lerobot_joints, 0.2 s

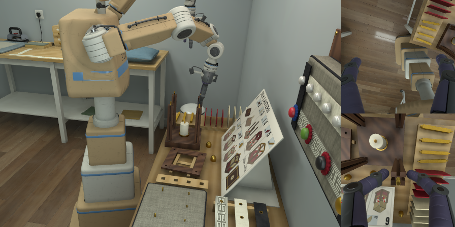R joints 108 -3 -130 61 -63 46 82, 441 -119 183, -19 5 -98, 29 96 0, 30, tips 0 -24 146, 0 22 146. L joints 147 3 -146 83 -46 62 -104, 434 188 381, 0 0 -100, 0 -100 0, 126, tips 0 75 146, 0 -74 147. Torso joints 598. Base. Camera 116 -1241 668, 15 89 -43, 99 -15 3
{"right_j1.pos": 108.5, "right_j2.pos": -3.3, "right_j3.pos": -130.0, "right_j4.pos": 60.5, "right_j5.pos": -63.3, "right_j6.pos": 46.3, "right_j7.pos": 81.8, "right_grip.pos": 23, "right_thumb_x.pos": 0.0, "right_thumb_y.pos": -23.9, "right_thumb_z.pos": 145.8, "right_index_x.pos": 0.0, "right_index_y.pos": 22.2, "right_index_z.pos": 146.0, "left_j1.pos": 146.7, "left_j2.pos": 2.6, "left_j3.pos": -146.0, "left_j4.pos": 82.5, "left_j5.pos": -46.3, "left_j6.pos": 61.7, "left_j7.pos": -104.4, "left_grip.pos": 100, "left_thumb_x.pos": 0.0, "left_thumb_y.pos": 74.6, "left_thumb_z.pos": 146.0, "left_index_x.pos": 0.0, "left_index_y.pos": -74.0, "left_index_z.pos": 146.6, "t1.pos": 597.8, "forward.pos": 0.0, "left.pos": 0.0, "turn_left.pos": 0.0}

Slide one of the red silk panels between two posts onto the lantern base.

{"right_j1.pos": 108.6, "right_j2.pos": -3.2, "right_j3.pos": -130.0, "right_j4.pos": 60.7, "right_j5.pos": -63.3, "right_j6.pos": 46.2, "right_j7.pos": 81.8, "right_grip.pos": 29, "right_thumb_x.pos": 0.0, "right_thumb_y.pos": -27.1, "right_thumb_z.pos": 145.8, "right_index_x.pos": 0.0, "right_index_y.pos": 25.9, "right_index_z.pos": 146.0, "left_j1.pos": 146.7, "left_j2.pos": 2.6, "left_j3.pos": -145.9, "left_j4.pos": 82.6, "left_j5.pos": -46.3, "left_j6.pos": 61.7, "left_j7.pos": -104.4, "left_grip.pos": 100, "left_thumb_x.pos": 0.0, "left_thumb_y.pos": 74.6, "left_thumb_z.pos": 146.0, "left_index_x.pos": 0.0, "left_index_y.pos": -74.0, "left_index_z.pos": 146.6, "t1.pos": 597.8, "forward.pos": 0.0, "left.pos": 0.0, "turn_left.pos": 0.0}
